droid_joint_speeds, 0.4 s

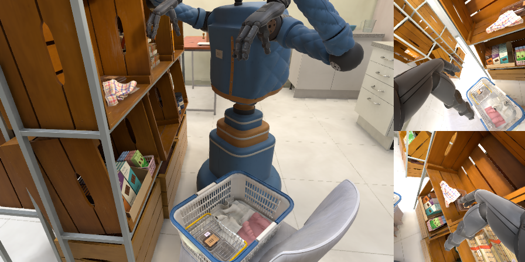R joints 118 13 -77 105 -105 103 -91, 484 15 1091, 0 0 -100, 100 0 0, 96, tips 17 -13 122, 29 106 124, 6 107 125, -18 107 121. L joints 19 75 36 126 83 -104 27, 400 445 1067, 0 0 -100, -100 0 0, 96, tips 17 13 122, 29 -106 123, 6 -107 125, -18 -107 121. Torso joints 266. Camera 932 992 1190, -46 -76 -46, -85 52 -1

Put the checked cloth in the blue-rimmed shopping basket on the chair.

[0.05, -0.01, -0.16, 0.07, 0.01, -0.10, 0.16, 0.00, 0.000, 0.000, 0.000, 0.000, 0.000, 0.000, 0.000, 0.000, 0.000, 0.000, 0.000, 0.000, -0.04, -0.11, -0.01, 0.06, -0.09, 0.07, -0.06, 0.00, 0.000, 0.000, 0.000, 0.000, 0.000, 0.000, 0.000, 0.000, 0.000, 0.000, 0.000, 0.000, 0.004]
